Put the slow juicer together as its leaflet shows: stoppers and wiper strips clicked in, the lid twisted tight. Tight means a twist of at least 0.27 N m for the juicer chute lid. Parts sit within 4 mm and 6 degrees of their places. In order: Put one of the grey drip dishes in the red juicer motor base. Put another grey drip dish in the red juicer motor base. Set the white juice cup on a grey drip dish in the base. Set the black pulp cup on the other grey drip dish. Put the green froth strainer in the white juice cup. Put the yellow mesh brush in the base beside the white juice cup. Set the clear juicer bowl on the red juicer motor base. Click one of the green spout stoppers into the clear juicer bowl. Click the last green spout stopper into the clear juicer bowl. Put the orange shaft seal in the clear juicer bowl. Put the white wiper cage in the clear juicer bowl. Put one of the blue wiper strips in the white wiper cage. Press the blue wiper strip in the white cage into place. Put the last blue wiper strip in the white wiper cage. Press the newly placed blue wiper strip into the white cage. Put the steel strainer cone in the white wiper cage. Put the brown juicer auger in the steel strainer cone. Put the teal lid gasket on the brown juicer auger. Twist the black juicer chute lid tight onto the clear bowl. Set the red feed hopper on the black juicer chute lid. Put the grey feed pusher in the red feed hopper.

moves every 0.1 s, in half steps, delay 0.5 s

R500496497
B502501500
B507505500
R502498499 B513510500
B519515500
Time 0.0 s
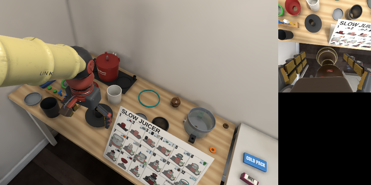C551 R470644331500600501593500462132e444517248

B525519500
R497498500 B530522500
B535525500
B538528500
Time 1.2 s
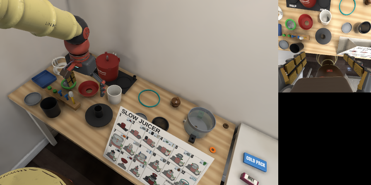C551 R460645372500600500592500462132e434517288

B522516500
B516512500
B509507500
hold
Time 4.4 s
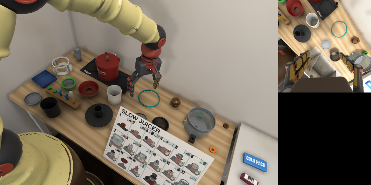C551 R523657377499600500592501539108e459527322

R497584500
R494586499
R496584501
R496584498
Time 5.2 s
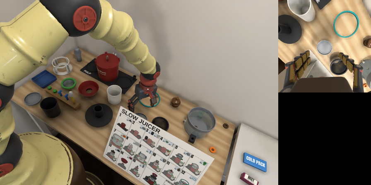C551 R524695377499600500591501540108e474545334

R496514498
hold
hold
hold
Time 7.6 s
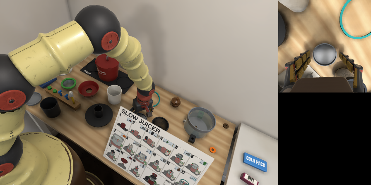C551 R523718378499600500591500540108e481559341

hold
hold
hold
hold
hold
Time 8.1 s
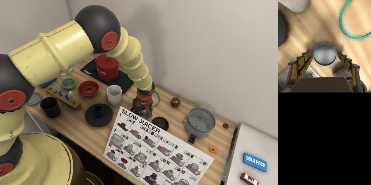C551 R523717378499600500591501540093e481559341

R496504498500500497524
hold
hold
hold
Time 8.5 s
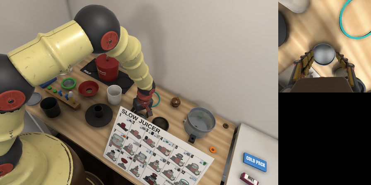C551 R524717378499600500591501540084e481559341

R496502498
hold
hold
hold
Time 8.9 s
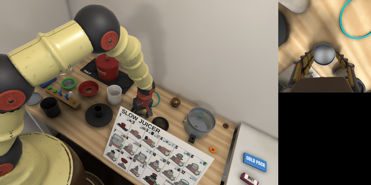C551 R524717378499600500591501540084e481559342

R499486498
R499468498
R500440500
R497416500
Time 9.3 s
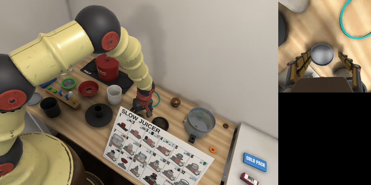C551 R523718378500600500591500540108e481559342

R497400500
R496394498
R500390500
R500390500
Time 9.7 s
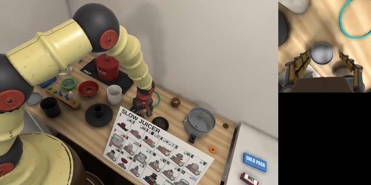C551 R524713378500600500591500540108e479555340

R500390500
R499390498
R499392498
R497398500
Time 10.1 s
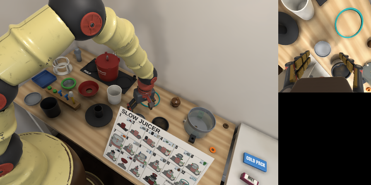C551 R523692377500600501591499540108e470541332

R497412500
R498434501
R500458500
R500476500
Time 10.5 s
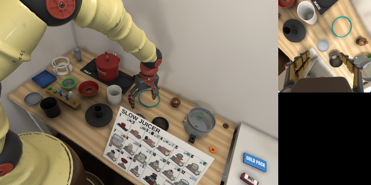C551 R524666377500600501591499540108e461530324

R499486498
hold
R496506498
R496528498
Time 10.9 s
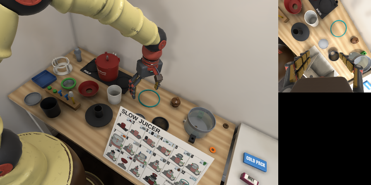C551 R523652377500600500591500540108e457525320

R496554498
R497574500
R497586500
R497588500
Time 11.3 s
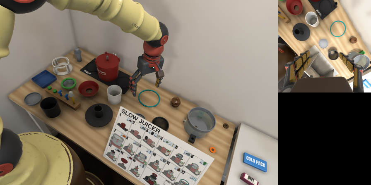C551 R524650377500600500591500540108e456525320

R496586498
R495586496
R498586497
R498588497
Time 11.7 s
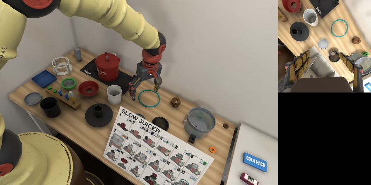C551 R524664378499600500591501540108e462531325

R497588500
R496588498
R496576498
R496558498
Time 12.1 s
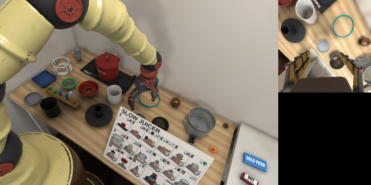C551 R524686377499600500591501540108e470540332

R497538500
R497522500
R497508500
hold
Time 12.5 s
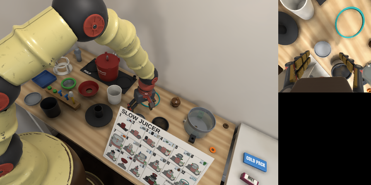C551 R524704377499600499591501540108e477552338

hold
hold
R492506496
R485516493
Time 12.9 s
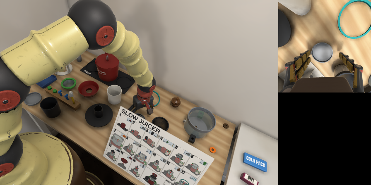C551 R523712378500600500591500540108e479556340

R484520492
R490516497
R496512498
R496506498
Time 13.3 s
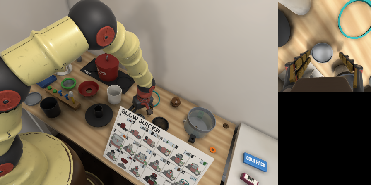C551 R523713377500600500591500540108e479556340

hold
hold
R499496498500500500475
hold
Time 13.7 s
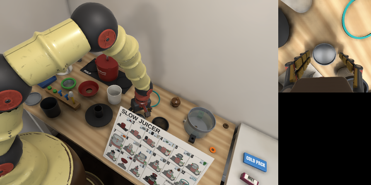C551 R521717377500600500591500540108e480558341

hold
hold
hold
hold
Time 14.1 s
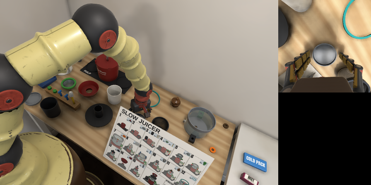C551 R521718376500600500591500540108e480559341

hold
hold
hold
hold
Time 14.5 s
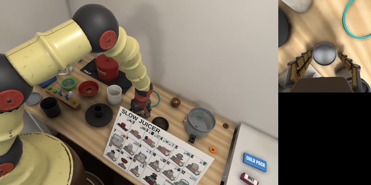C551 R521718376500600500591500540094e480559341

hold
hold
R496504498500500497524
hold
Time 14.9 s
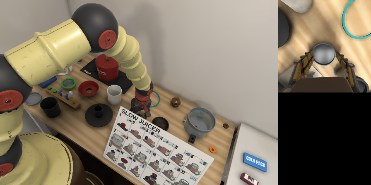C551 R521717377499600500591501540084e480558341

hold
hold
hold
hold
hold
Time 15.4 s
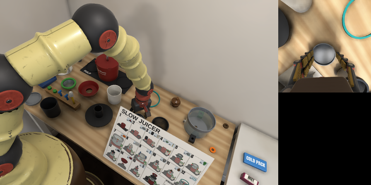C551 R521717377499600499591501541084e480559341

R497496500502500499500
hold
hold
R499486498
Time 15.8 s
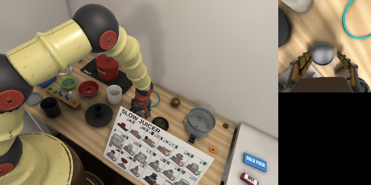C551 R521718377499600499591501540103e480559341

R499466498
R497440500
R497414500
R499396498
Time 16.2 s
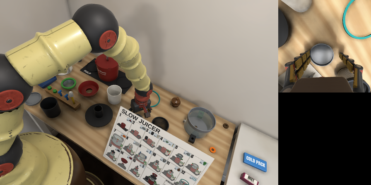C551 R521718377500600500591500540108e480559341

R500388500
R499388498
R500388500
R500388500
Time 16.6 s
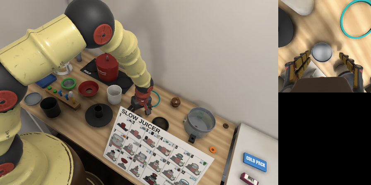C551 R521706376500600500591500540108e476551337

R498386501
R498388501
R500388500
R500404500500494500500
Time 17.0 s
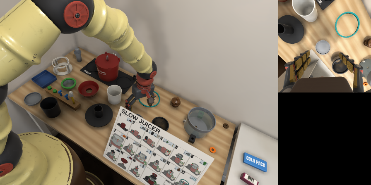C551 R521683376500600501591500540108e466537329

R499436498500482500500
R497466500498472501500
R498484501498468501500
R500494500500464500500
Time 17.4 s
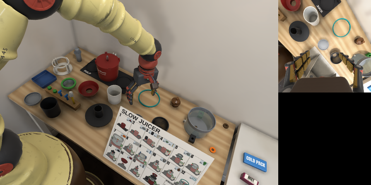C551 R521659376500600501591500540108e457527321

R499496498500462500500
R498494497500464500500
R496494498500464500500
R497496500500464500500
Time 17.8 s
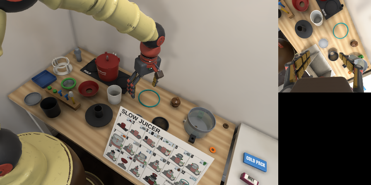C551 R521650376500600500581500559108e454524319

R497498500500464500500
R497498500501464502500
R497498500501464502500
R499498498502464499500
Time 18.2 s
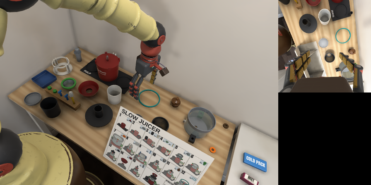C551 R521649376500600500563500577108e454524319

R498498497502464499500
R496498498500464500500
R497500500500464500500
R499502498500464500500
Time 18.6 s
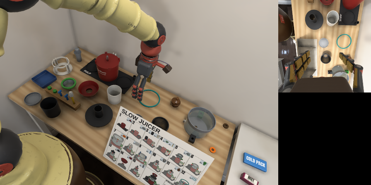C551 R521650377499600500539500592108e455524319

R499502498500464500500
R497502500502464499500
R496502498502464499500
R496514498500468500500
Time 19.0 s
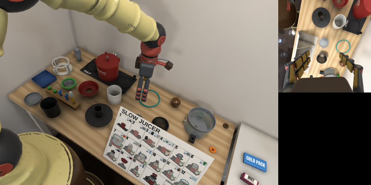C551 R521650376500600500512500599108e455524319

R496532498500476500500
R497554500500486500500
R499574498
R498584497
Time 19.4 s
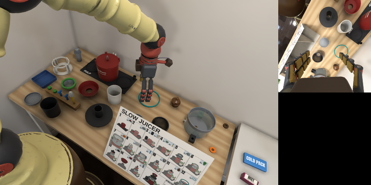C551 R521651376500600501484499599108e455524319

R496586498
R496584498
R496584498
R497584500
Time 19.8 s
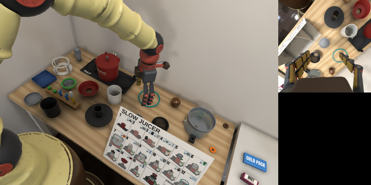C551 R521663377499600500472500596108e459529323

R497586500
R496586498
R498584497
R499572498
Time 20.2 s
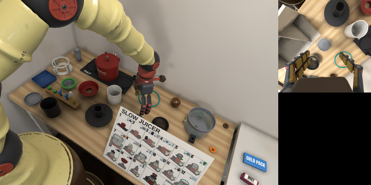C551 R521683376499600500472500596108e467537330

R496556498
R497536500
R497520500
R497506500
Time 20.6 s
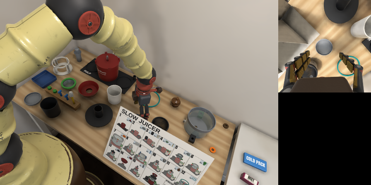C551 R521702377499600500472500596108e475548336

R496500498
hold
hold
hold
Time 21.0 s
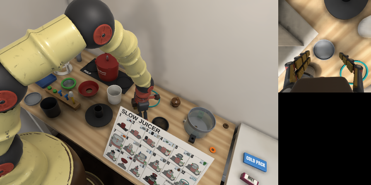C551 R521712377499600500473500596108e478555339

R491506494
R483516490
R483520490
R488516494
R495510496
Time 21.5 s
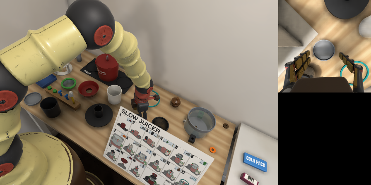C551 R521712376500600500473500596108e478555340

R499506498
hold
R497498500
R497496500500500500475
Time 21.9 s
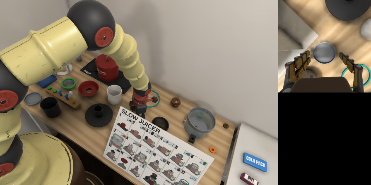C551 R519716375500600500473500596108e479557340

hold
hold
hold
hold
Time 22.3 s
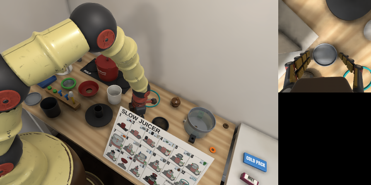C551 R518718375499600500473500596108e479558341

hold
hold
hold
hold
hold
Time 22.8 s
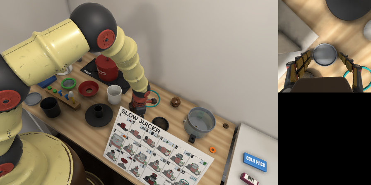C551 R518718375499600500473500596099e479558341

hold
hold
R497476500
R497452500
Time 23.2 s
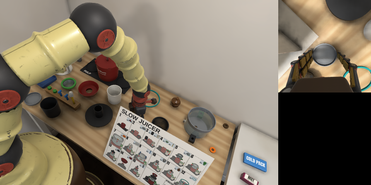C551 R518718375499600500473500596093e479558341

R499422498
R499404498
R499392498
R497388500
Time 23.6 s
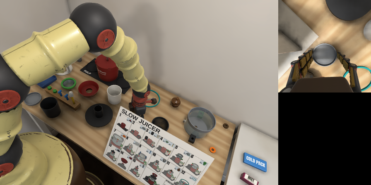C551 R518717375499600500473500596092e479557340

R500386500
R500388500
R500388500
R497388500
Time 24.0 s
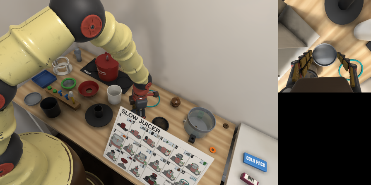C551 R518698375500600501473499596092e471544334

R497386500
R497392502500502500500
R495420523500510500500
R486456546498518501500
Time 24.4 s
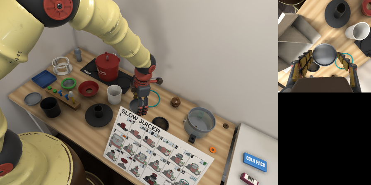C551 R519674375500600501473499596092e461532325

R482496569498528501500
R480522585500534500500
R477532589500536500500
R476532588503536500500
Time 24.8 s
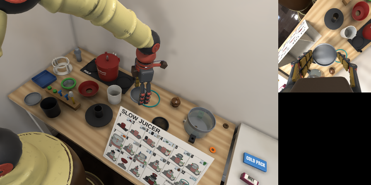C551 R517651378501600501478499597092e453524319

R475532586504538499500
R475532586503538498500
R476534588502536499500
R476534588503536500500
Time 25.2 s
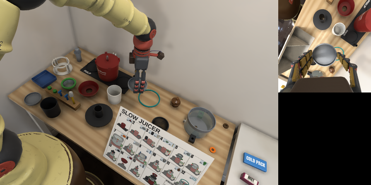C551 R514655394500600499500501600092e455528329

R478534587503538500500
R479534588502538499500
R477534589502536499500
R477536585502536499500
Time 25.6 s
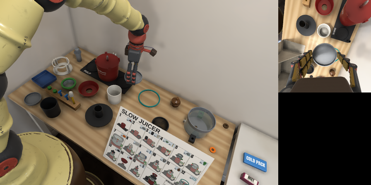C551 R509663413500600499527501596092e457536343

R480542575504534499500
R484550560504528499500
R491566533503516500500
R496578512
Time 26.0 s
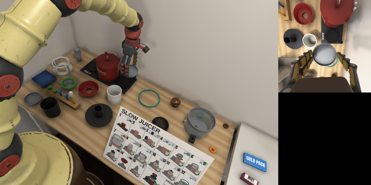C551 R504672436500600499556501583092e458547356

R500586503
R500582497
R501568494502500499500
R502548496
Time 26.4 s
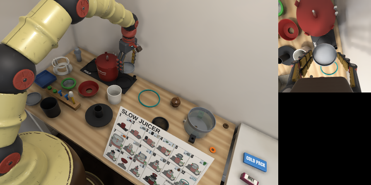C551 R501686447500600499569501572092e459559367

R500528497
R499514496
hold
hold
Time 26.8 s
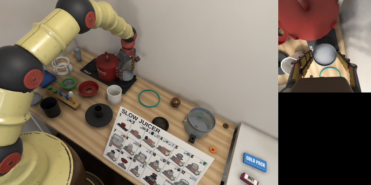C551 R501701447500600500569500572092e462569372

hold
hold
hold
R500498497
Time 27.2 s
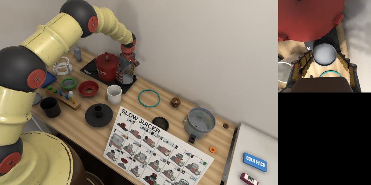C551 R501706447500600500569500572092e462572373

hold
hold
hold
hold
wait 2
